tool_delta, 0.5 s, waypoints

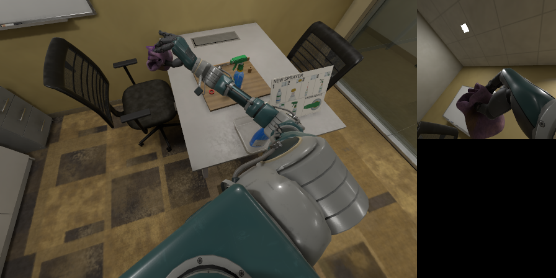R -183 321 524, -95 13 28, -13 -99 4, 18, tips 24 16 124, 22 50 126, 6 49 127, -13 47 122, -28 87 110. Base. Head -37 62. Camera 853, 0 88 47, 100 0 0

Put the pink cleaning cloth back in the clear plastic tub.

R469508427506476524485t495534490i497479490m499488493r500500500l501501500 B500500500 E500500
